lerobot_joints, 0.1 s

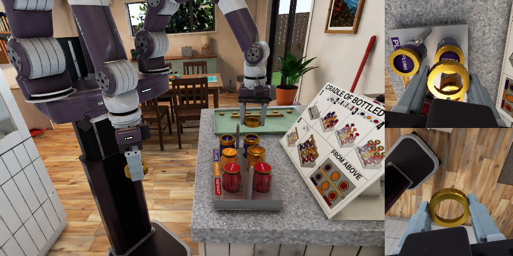R joints -11 20 34 112 0 14 -49, 357 -131 181, -1 0 -100, 86 -51 -1, 55. L joints 12 29 35 86 -1 30 103, 455 277 183, 0 1 -100, 91 41 1, 56. Torso joints 942. Base. Camera 760 -334 480, -63 65 -43, 73 68 -6
{"right_j1.pos": -11.0, "right_j2.pos": 19.9, "right_j3.pos": 34.2, "right_j4.pos": 111.9, "right_j5.pos": 0.0, "right_j6.pos": 14.3, "right_j7.pos": -48.6, "right_grip.pos": 58, "left_j1.pos": 12.2, "left_j2.pos": 28.8, "left_j3.pos": 35.1, "left_j4.pos": 85.6, "left_j5.pos": -1.2, "left_j6.pos": 30.2, "left_j7.pos": 103.0, "left_grip.pos": 60, "t1.pos": 941.6, "forward.pos": 0.0, "left.pos": 0.0, "turn_left.pos": 0.0}

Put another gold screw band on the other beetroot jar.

{"right_j1.pos": -10.9, "right_j2.pos": 20.0, "right_j3.pos": 34.2, "right_j4.pos": 111.9, "right_j5.pos": 0.2, "right_j6.pos": 14.3, "right_j7.pos": -48.8, "right_grip.pos": 48, "left_j1.pos": 5.8, "left_j2.pos": 33.7, "left_j3.pos": 32.1, "left_j4.pos": 79.6, "left_j5.pos": 0.0, "left_j6.pos": 34.2, "left_j7.pos": 121.8, "left_grip.pos": 50, "t1.pos": 941.6, "forward.pos": 0.1, "left.pos": -0.1, "turn_left.pos": 0.0}
